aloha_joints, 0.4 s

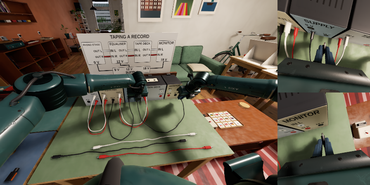R joints 101 73 -113 104 -108 57 -136, 511 -398 70, 43 -4 -90, -12 -99 -1, 11. L joints 94 -6 -105 68 -105 69 -106, 550 -104 81, 42 -4 -91, -10 -100 0, 11. Torso joints 339. Base. Camera 114 -19 479, 77 -17 -62, -22 -98 0
[1.646, -0.101, -1.830, 1.194, -1.828, 1.209, -1.848, 0.10, 1.762, 1.269, -1.981, 1.812, -1.879, 0.989, -2.366, 0.10, 0.339, 0.000, 0.000, 0.000]

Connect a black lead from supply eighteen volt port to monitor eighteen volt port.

[1.573, -0.138, -1.865, 1.077, -1.857, 1.140, -1.898, 0.00, 1.700, 1.192, -1.987, 1.698, -1.861, 0.911, -2.400, 0.00, 0.339, 0.000, 0.000, 0.000]
